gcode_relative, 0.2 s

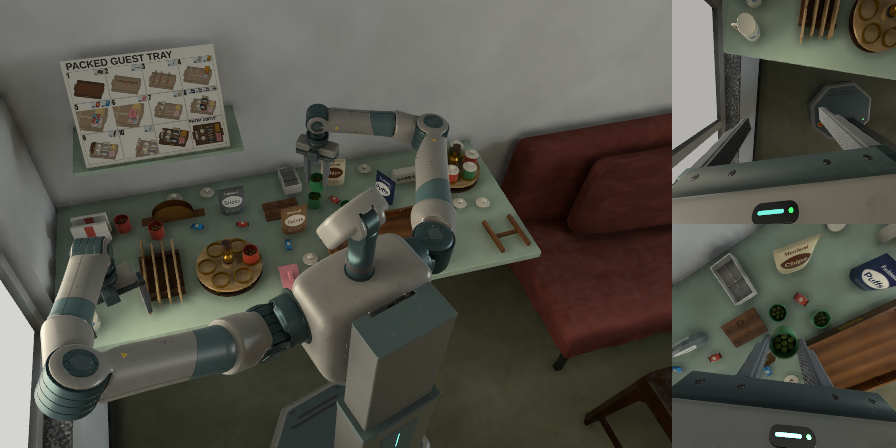R 623 -237 166, 0 0 -100, -79 -61 0, 49. L 345 494 289, 0 0 -100, 0 -100 0, 128. Base. Camera -576 509 1558, 54 -38 -75, -54 -84 4

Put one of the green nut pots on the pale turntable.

T1 G91 G1 X-3.2 Y48.0 Z4.8 A-0.2 B-0.1 C2.1 S38.7
T2 G91 G1 X0.0 Y0.3 Z-0.2
